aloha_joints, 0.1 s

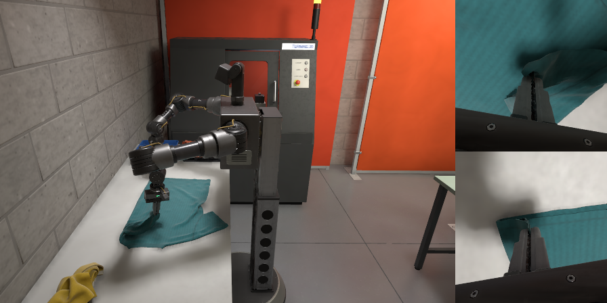R joints 90 34 -121 92 -59 -1 58, 528 -296 60, 0 1 -100, -100 1 0, 2. L joints 87 28 -114 117 -68 -20 110, 446 198 77, 12 0 -99, 91 40 11, 3. Torso joints 797. Base. Camera 120 1465 934, -2 -92 -39, -100 1 1
[1.520, 0.489, -1.992, 2.036, -1.181, -0.353, 1.918, 0.03, 1.570, 0.596, -2.108, 1.603, -1.031, -0.012, 1.011, 0.02, 0.797, 0.000, 0.000, 0.000]

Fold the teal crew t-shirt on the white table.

[1.476, 0.480, -2.023, 2.134, -1.190, -0.545, 2.061, 0.05, 1.550, 0.652, -2.108, 1.731, -0.969, -0.199, 1.054, 0.00, 0.797, 0.000, 0.000, 0.000]
